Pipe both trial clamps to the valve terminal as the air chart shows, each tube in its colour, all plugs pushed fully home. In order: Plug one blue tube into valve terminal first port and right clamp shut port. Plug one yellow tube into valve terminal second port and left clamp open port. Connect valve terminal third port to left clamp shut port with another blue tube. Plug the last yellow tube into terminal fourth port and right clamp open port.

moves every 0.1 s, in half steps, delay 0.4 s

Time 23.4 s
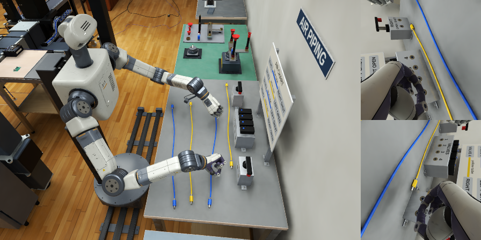C547 R539741392563570467538508592000t517539606i519551608m506544568r490541561l479540555e426724374 L549741487569570519481491598000t518460606i520449608m507456569r491460561l479460555e459724557

R512512499500488500500i501499499 L514510499500510500500
L506502499500504500500
L500502500500502500500
hold
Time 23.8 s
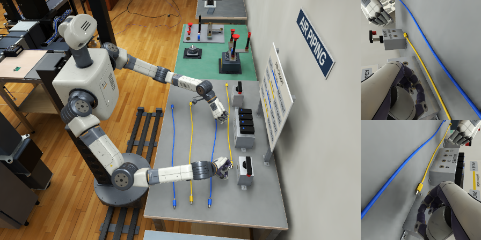C547 R549748394568571482517508598000t517539606i519551608m507544568r490541561l479540555e435721379 L557748483571570505503491600000t517461606i520449608m507456568r490459561l479460555e463720554

Ri500498499 Li500502499
hold
R498496500500502500500t500500499i500500499 L496494500500498500500t500500499i500500499
R490488501500506500500t500495501i499507500m500499503r500500502l500500502 L490486501500494500500t500505501i499493501m500500502r500500502l500500501
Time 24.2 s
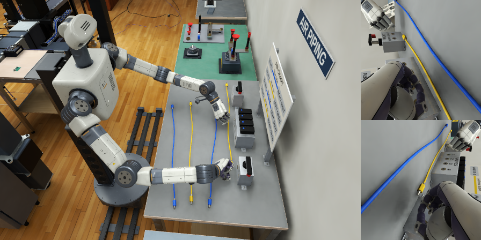C547 R551751394570571488509508599000t517540606i520551608m506544568r490541561l479540555e438719381 L560750483571571499509491599000t517461606i520449607m507456568r490459561l479460555e464718553

R480476500500514500500t500489500i499515500m500499505r500500503 L478476504500486498500t500511500i498485501r500500504l500500502
R468464499502524498500t500487502i498516500m500500505r500501503 L469466509498478498500t500513502i498484501m500500502r500500505
R463460493502530498500t500490502i498510500r500500502l500500502 L465462515498470498500m500500502r500500502l500500502
R463468487502534498500t500496500r500500502e456518480 L472466523498464500500t500504500m500501504r500500502
R470478479502538498500i499500500 L481476530498460500500i500500499r500500501
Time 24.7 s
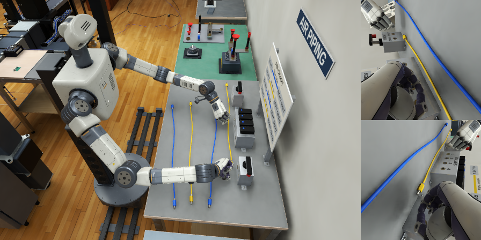C547 R550750394569571486511508599000t517538606i520553607m506544569r490541561l479540556e437720380 L559749483571571501508491599000t517462606i519447607m507456569r490459561l478460555e464719554

R478490474502540498500r500499501l500499501 L489488535498460498500l500501501
R483492469500542498500 L492494539500460498500
R483494469500542498500l501499501 L494496541500458498500l501501501
R481494468502540498500 L494496541498458498500
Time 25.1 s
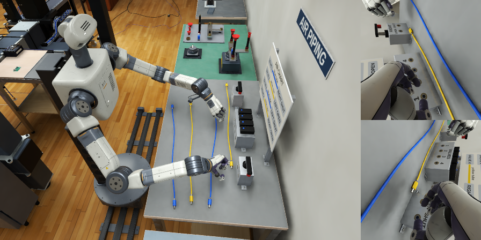C547 R544743393567570476527508596015t517526608i518568608m506544574r490541564l478540558e428723375 L553743486571570511492492599015t517474608i517432608m507456571r490460565l478460558e460722558

R481496468502540498500 L496494541498460498500
R483498467502540500500 L496494541500460498500
R483496469500540500500 L496494539500460498500
R483494467500540498500 L496496541500460498500
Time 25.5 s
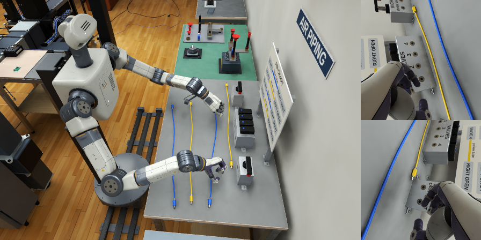C547 R539740387558570458553506584015t517526606i517568608m506544574r490540566l478539559e423726374 L550740494565570530464494593015t517474606i517432607m507457574r490460566l478461559e457726558

R483494467500542498500 L496496543500460500500
R483494467502542498500 L496496543500460500500
R483496467502540500500 L498494540498458498500
R483496467500540500500e513514527 L498494542498458498500
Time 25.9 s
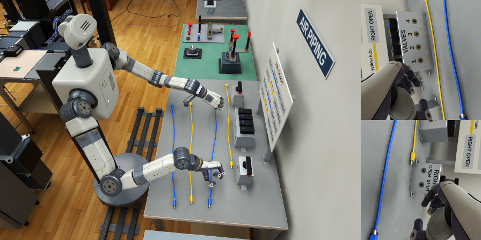C547 R535739379544570443577504564015t517526606i517568608m506544574r490540566l479539560e421729376 L549739504554569548436496577015t517474606i517432607m507457574r490460566l479461559e455729556

R485496465500540498500 L498496542500460498500
R485506471500540498500 L497504538500460498500
R488520475500540498500 L497520532500460498500
R492538483500538500500 L498538522498462498500
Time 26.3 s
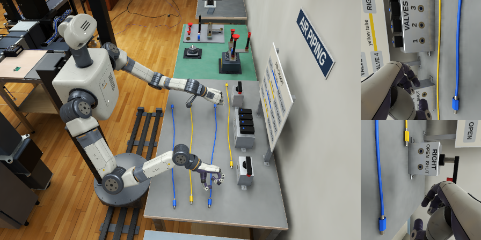C547 R530738372527570434592502539015t517526606i517568608m506544574r490540566l479539560e421732380 L547738513539570560417497556015t517474606i517432607m507457574r490460566l479461559e455730552

R497554490500534500500 L499556512500466500500
R500556496500528498500 L501556506500474500500
R500544498500518498500 L500544500500482500500
R498526500500510500500 L500526500500490498500
